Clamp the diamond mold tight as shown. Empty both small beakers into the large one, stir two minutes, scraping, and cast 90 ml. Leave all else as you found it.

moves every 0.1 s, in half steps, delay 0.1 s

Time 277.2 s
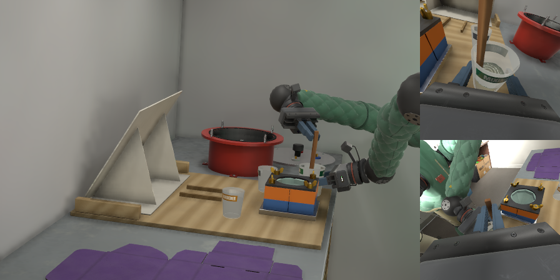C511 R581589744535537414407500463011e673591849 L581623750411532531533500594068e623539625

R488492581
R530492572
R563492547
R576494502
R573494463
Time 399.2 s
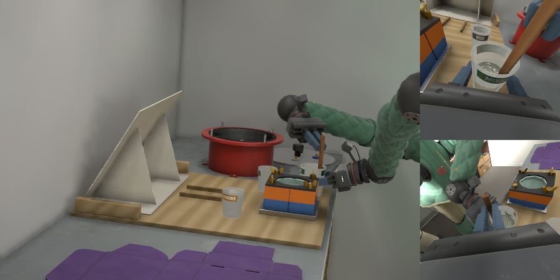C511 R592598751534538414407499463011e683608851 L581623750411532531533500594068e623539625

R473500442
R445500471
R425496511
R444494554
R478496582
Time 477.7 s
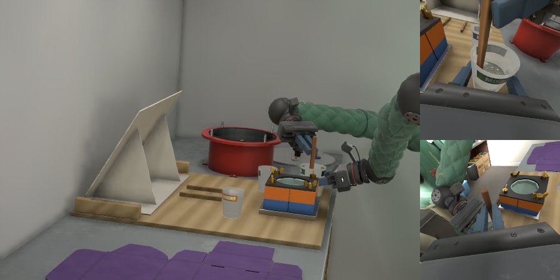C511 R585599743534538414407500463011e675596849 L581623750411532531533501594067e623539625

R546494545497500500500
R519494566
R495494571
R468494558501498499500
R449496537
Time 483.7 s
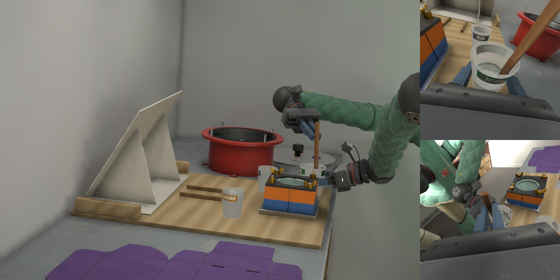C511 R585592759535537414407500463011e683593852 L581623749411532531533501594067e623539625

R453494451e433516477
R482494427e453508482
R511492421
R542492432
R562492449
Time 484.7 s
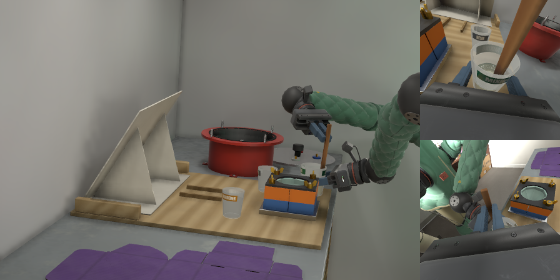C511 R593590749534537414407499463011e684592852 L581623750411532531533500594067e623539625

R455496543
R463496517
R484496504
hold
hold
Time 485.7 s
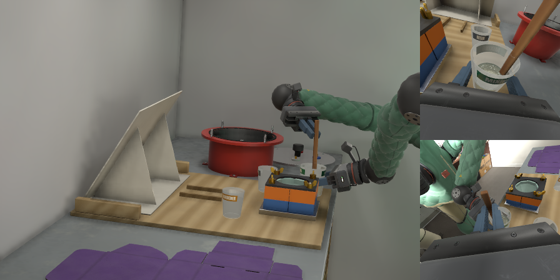C511 R586590757535537414407500462011e682593852 L581623750411532531533500594067e623539625

hold
hold
R498484484
R497468472
R495450465
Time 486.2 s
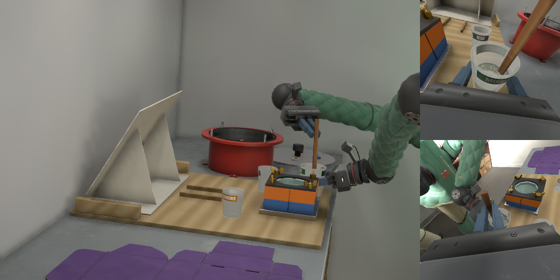C511 R586588756535537414407500462011e681593851 L581623750411532531533500594067e623539625

R495440470
R500442480
R501454493500502500500
R499466499503506500500
R494474500508512500500
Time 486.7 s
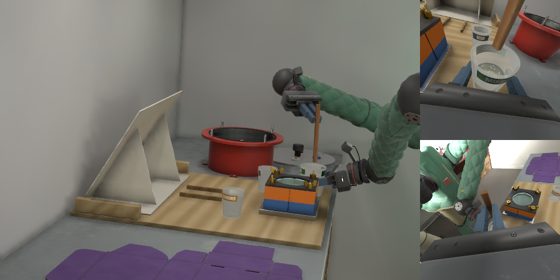C511 R585576751534538414407500463011e675593849 L581623750411532531533500594067e623539625

R490488502517522500500
R483500506527532498500
R477510509533540498500
R473518510537544500500
R473522510540546500500
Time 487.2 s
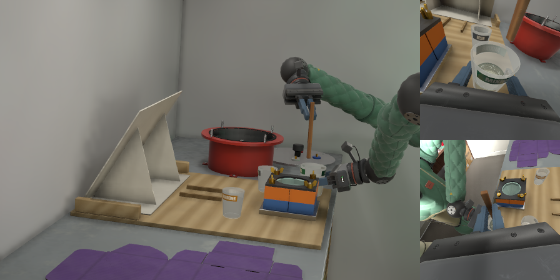C511 R580576753513555417401506488011e677592850 L581623750411532531533500594067e623539625

R473524513540546497500
R475524514538546498500
R475524514538546498500
R476524516540546500500e484494493
R476524516540546497500e476494490
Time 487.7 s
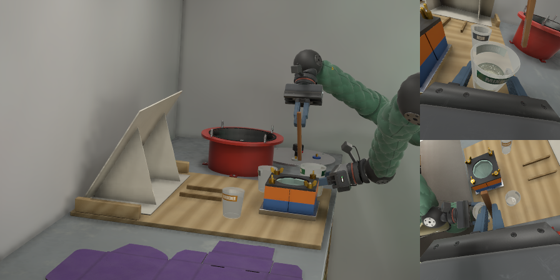C511 R572583757485580441405505531011e678590850 L581623750411532531533500594067e623539625

R480524517537546491500e469494486
R482526516534546486500
R483524517531546480500
R485524516528546477500
R489524514522546472500
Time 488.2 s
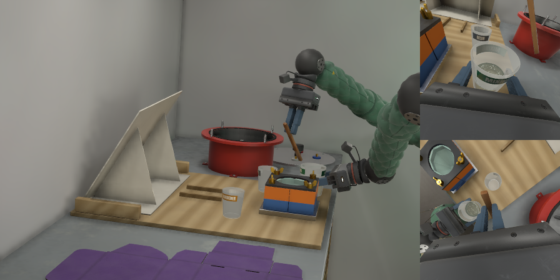C511 R567591761479595476426500567011e670589847 L581623750411532531533500594067e623539625

R492524511517546466500
R490524510514546463500
R490526510512546462500
R492526509512544465500
R493526507512544465500e456500474 Le497510506
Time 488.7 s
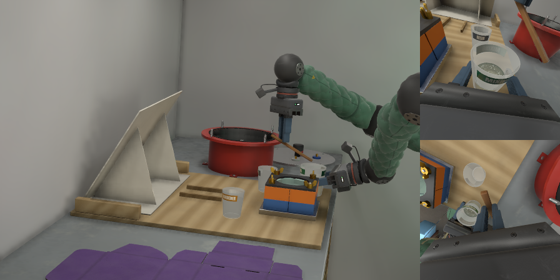C511 R564598765504600493460507591011e656589840 L581623750411532531533500594067e623539625

R494528506511544466500e464480476
R493528507511540469500e476460482
R494528506510536473500e481460485
R494530506510532476500e480470483
R494538503508528477500e477486483
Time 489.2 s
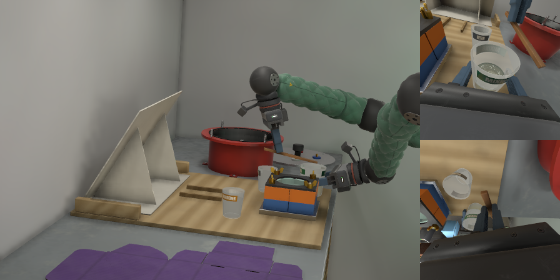C511 R561607767530595497497504600011e649582835 L581623749411532531533500594067e623539625

R496546501505526480500e480498486
R497560500504518487500e484512490
R500566500503508494500e493518496
R503566500501502499500
R504558499
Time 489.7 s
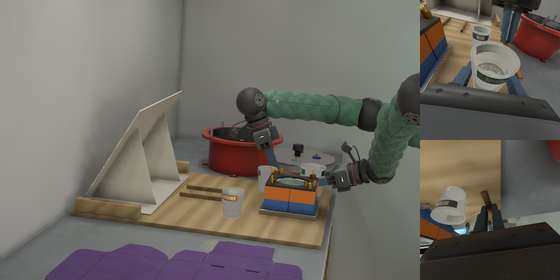C511 R560621768542591495513499599011e646582833 L581623750411532531533500594067e623539625

R503540497
R501522499
R501508499
hold
hold
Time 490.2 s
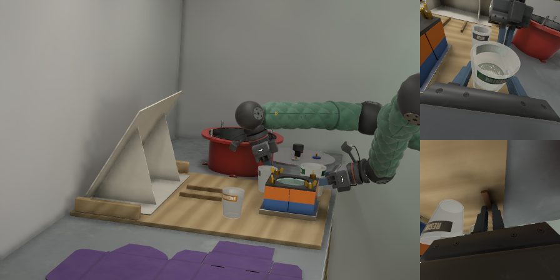C511 R560630768542591495513500599011e647585834 L581623750411532531533500594067e624539625

hold
hold
hold
R503494500
hold
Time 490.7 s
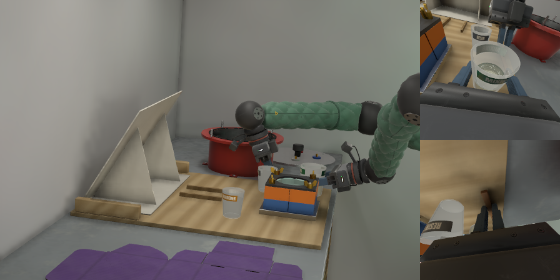C511 R560630768542591495513500599011e647585834 L581623750411532531533500594067e624539625

hold
hold
R503496497500500500517 L501476499
R503494497 L501456499
R503480497 L500432497
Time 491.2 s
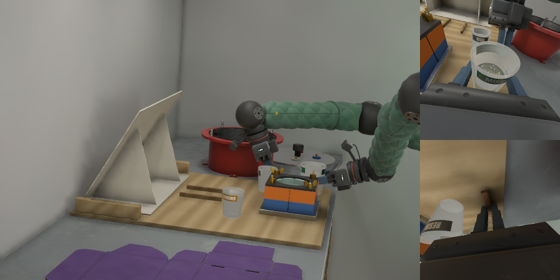C511 R560630768541591495513500599011e647585834 L581621750411532531533501594067e624538624

R501462499 L500418494500500497500
R501446499 L497412483499500493500
R504438499 L497418469496500487500
R503428497e490478490 L495436451493500479500e516458443
R501422499e493458490 L497454438490500473500
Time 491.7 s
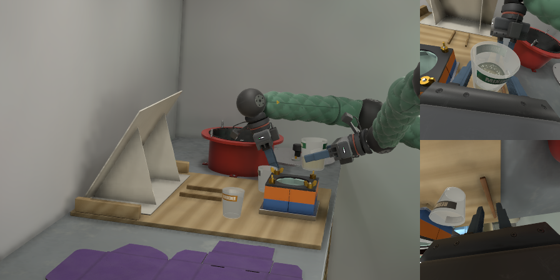C511 R560619768541591495513500599028e646582833 L580602745413539530533500594067e628527616

R501418499e491440486 L495468431490500470500
R504418499e497430486 L495482431490500470500
R504420499e496426482 L495488431490500470500
R503416500e500420480 L498488422488500466500
R503418500e500422477 L499488415487500462500
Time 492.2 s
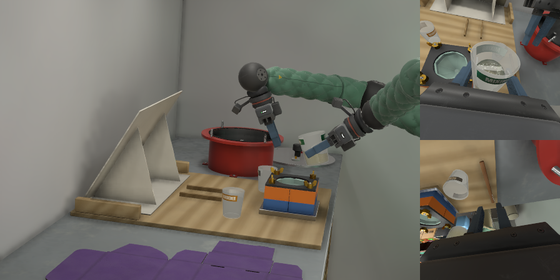C511 R560599768541591495513500599028e647567832 L578597728427563526533501594067e632519597

R501434499e500440480 L499486412487500462500
R501454499e493460482 L498488411487500462500
R501478499e491478486 L498496417487500462500
Re490494490 L498504425488500466500
L501524450490500476500
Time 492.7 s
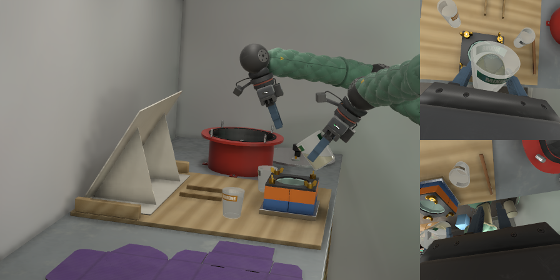C511 R560587768541591495513500599028e649553829 L577595706452586517534500594067e634520578

L501540476493500482500
L506536494493500482500
L506518497493500479500
L507506496493500482500
L504502496493498485500
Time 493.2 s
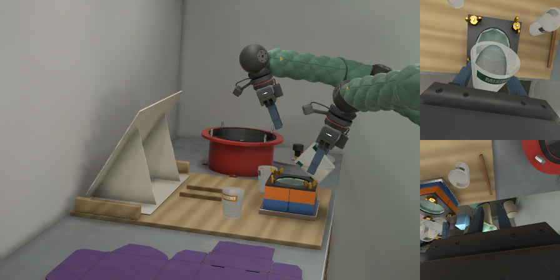C511 R560587768541591495513500599028e649553829 L577603701470595511534500594067e631527575

hold
L503496500500500497500
L504496499
hold
L504496499500500500500
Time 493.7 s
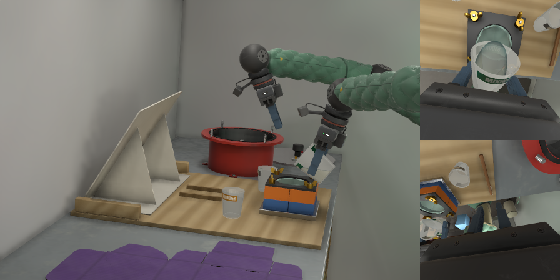C511 R560587768541591495513500599028e649553829 L578603701475596509534500594067e629529577

hold
L501498499499500496500
L501500499497500492500
L503500497494498489500e488514524
L504496499496498487500
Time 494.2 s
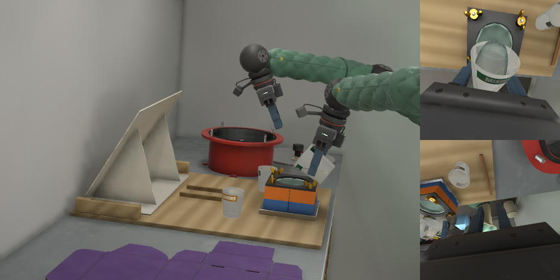C511 R560587768541591495513500599028e649553829 L578604701479597507533500594067e629530577

R504494499 L504494499496500487500
L503496497496500487500
L503498497496500487500
L501498499497500492500
L501496499497500494500
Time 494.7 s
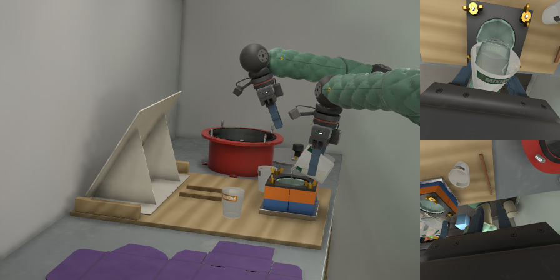C511 R560587768541591495513500599028e649553829 L578604701490599503533500594067e627532581

hold
L504496499499500499500
L504496499500500497500
hold
L501496499500500497500
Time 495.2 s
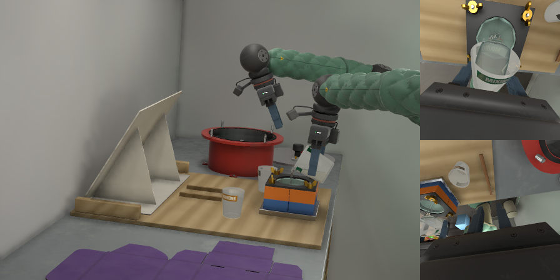C511 R560587768541591495513500599028e649553829 L578604701493600502533501594067e626533582

hold
L501496499499500499500
L503496497499500499500
L504496499500500497500
L503496497500500497500e493508516
